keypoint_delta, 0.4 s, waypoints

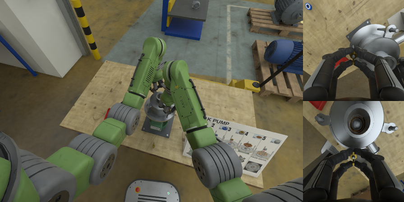R 85 611 365, 0 100 0, 81 0 59, 0, tips 19 -7 146, 18 7 147, -18 7 146, -18 -8 146. L 13 611 500, 1 100 0, 59 -1 -80, 0, tips 19 7 146, 18 -7 146, -18 -8 146, -18 7 146. Base. Head 6 56. Camera 1643, 0 83 56, 100 0 0

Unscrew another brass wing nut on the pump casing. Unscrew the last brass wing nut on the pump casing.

R500499500502500498500500501t500512494i500482490m500485492r500517491 L499500500502500495497500503t500489495i500515492m500516492r501485492 B500500500
